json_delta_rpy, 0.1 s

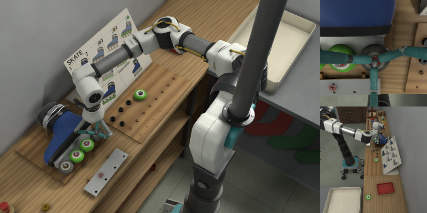R 498 28 54, 1 1 -100, -51 -86 -1, 15, tips 0 -10 167, 14 9 167, -13 8 167. Base. Camera -178 689 1487, 30 -52 -80, -84 -55 4

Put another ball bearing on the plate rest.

{"arm": {"grip": 0.00, "thumb": {"thumb_x": 0.0, "thumb_y": 2.9, "thumb_z": -1.0}, "index": {"index_x": -2.8, "index_y": -1.3, "index_z": -2.4}, "middle": {"middle_x": 2.9, "middle_y": -1.3, "middle_z": -2.4}}}
